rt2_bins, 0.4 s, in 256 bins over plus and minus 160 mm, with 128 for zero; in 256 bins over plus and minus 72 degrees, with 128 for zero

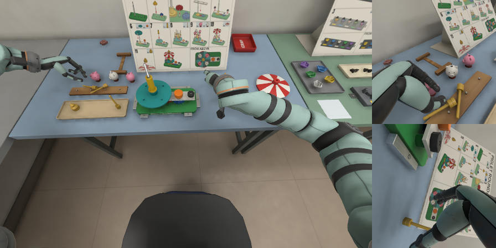R 602 -116 59, 60 -47 -65, 66 75 6, 81, tips 13 -10 103, 20 89 104, 6 90 105. L 614 420 65, -15 -55 -82, -96 28 -1, 3, tips 13 -27 103, 14 -49 104, 5 -37 61. Base. Head 1 46. Camera 213 3 440, 47 1 -88, 2 -100 0

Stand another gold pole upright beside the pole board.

0 128 128 128 128 128 128 0 128 128 128 128 128 128 128 128 128 131 142 115 126 129 129 231 128 127 128 128 127 128 128 128 128 128 128 128 128 128
